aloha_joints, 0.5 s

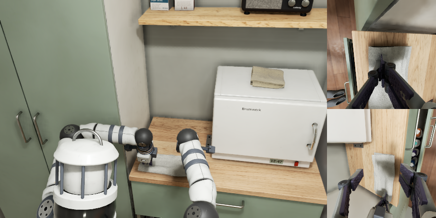R joints 140 -6 81 55 -73 -64 -67, 547 143 1014, 45 38 -81, -62 -52 -59, 80. L joints 144 54 63 105 -94 -91 -2, 464 342 888, 22 32 -92, 71 60 38, 0. Torso joints 388. Camera -68 -513 1798, 50 68 -53, 79 -62 -4
[2.513, 0.941, 1.096, 1.829, -1.641, -1.583, -0.043, 0.00, 2.441, -0.100, 1.417, 0.963, -1.271, -1.108, -1.172, 0.67, 0.388]

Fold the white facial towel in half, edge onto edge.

[2.506, 0.932, 1.090, 1.784, -1.645, -1.567, -0.079, 0.00, 2.441, -0.100, 1.417, 0.963, -1.271, -1.108, -1.172, 0.67, 0.388]
